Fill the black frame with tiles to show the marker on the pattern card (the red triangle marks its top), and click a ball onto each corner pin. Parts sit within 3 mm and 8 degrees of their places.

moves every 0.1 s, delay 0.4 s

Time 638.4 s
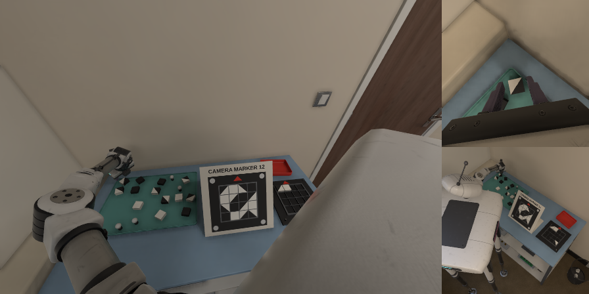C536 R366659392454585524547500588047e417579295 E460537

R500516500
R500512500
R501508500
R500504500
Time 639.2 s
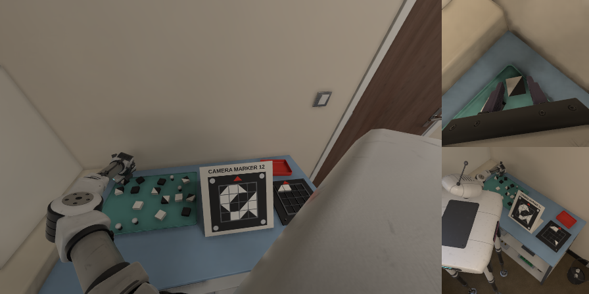C536 R366667391453585523544500590047e419585297 E460537

R500500500500500500460
R500500500500500500463
hold
hold
hold
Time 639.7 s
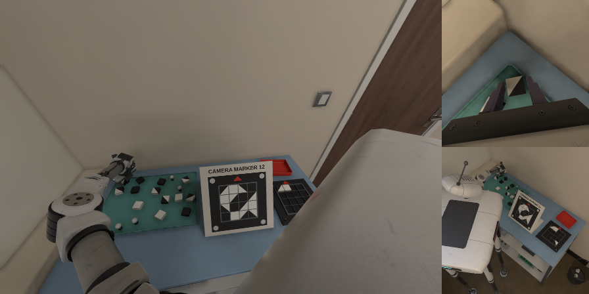C536 R366668391453585523544500590038e419585297 E460537

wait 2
R500489500
R502476501500501500500
R513462501500507500500e492469488
R526455501500513500500e490458480
R540457499500516500500e491456478
R551464499500518499500
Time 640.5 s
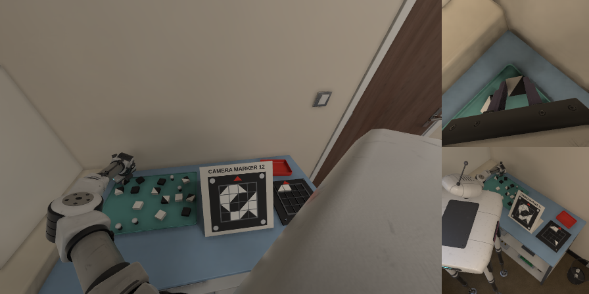C536 R366665391453585523544500590035e418582296 E460537

R557472500499519499500
R559475501499519500500e499474485
R561477501500519500500e499480487
R561477500500519499500e497489487
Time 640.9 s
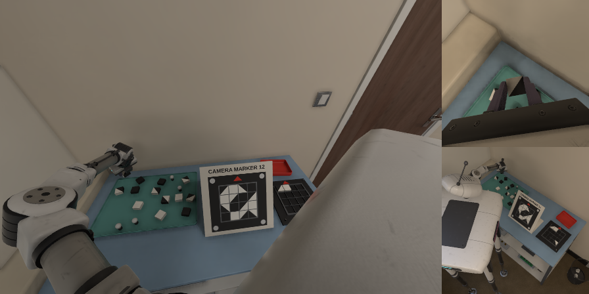C536 R378647392458585532560500580035e414565287 E460537

R561478501500519499500e498492490
R561479501499518500500e497500494
R562479501500518500500e499501499
R562479501500518499500e502496501
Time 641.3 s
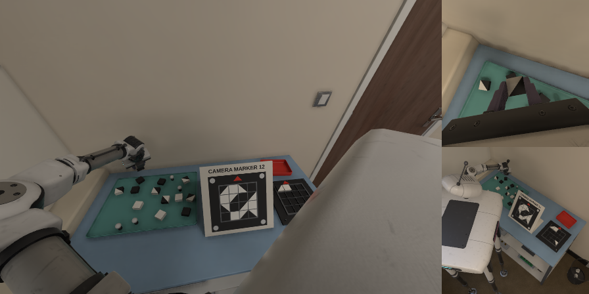C536 R403636392468585542580500561035e413557281 E460537

R562479501500517499500e502502505
R563480501500516500500e502506509
R563482501500516500500e506501513
R564482501500516500500e510494516
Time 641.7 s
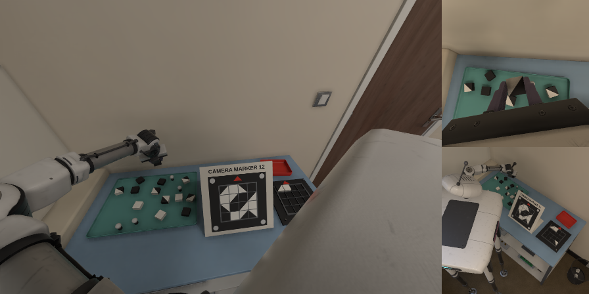C536 R429627392480585549593500538035e413555279 E460537

R564483501500515500500e513492518
R564483501500514499500e514496521
R564485500499514499500e513508525
R565485500500514500500e515509527
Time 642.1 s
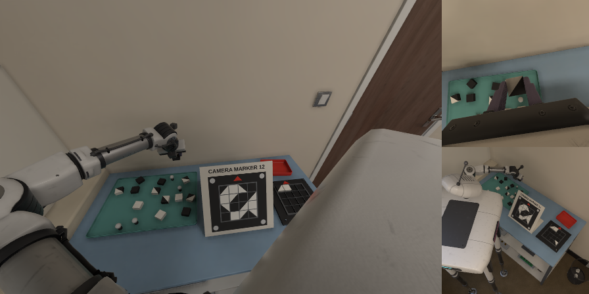C536 R452620392491585552598500518035e415556282 E460537

R565487500500513500500e520502528
R566487500500512500500e525496529
R566489499500511500500e528495529
R566491498500510499500e531495529
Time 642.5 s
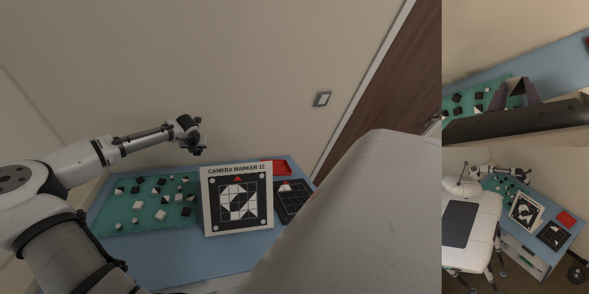C536 R479612392502585552600499496035e420555291 E460537

R566494498500510499500e534497529
R567496498501509500500e537497528
R567499496501507500500e541498528
R567501495500506500500e543498526
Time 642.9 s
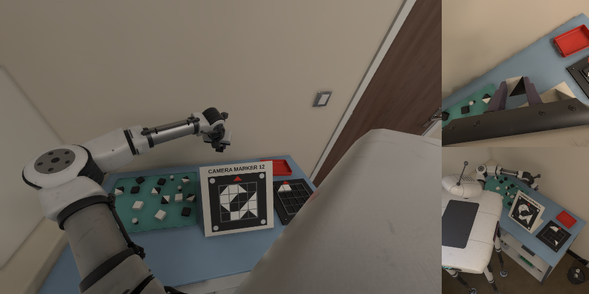C536 R506607392511586551598500478035e430555304 E460537

R566505494500504500500
R565510493500502500500
R564515490500500499500e550505520
R561521488500498499500e552506517
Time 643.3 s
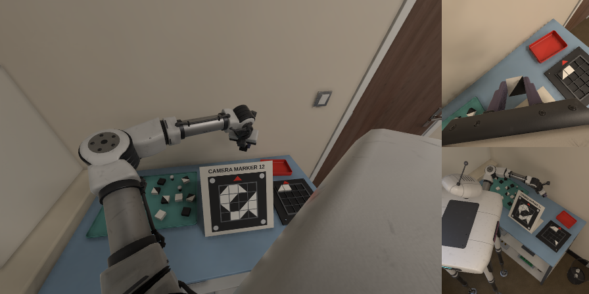C536 R535605390518585549594500466035e446553316 E460537

R556528486501494500500
R551535485501491500500
R543542482500488500500e549516509
R535546480500486500500
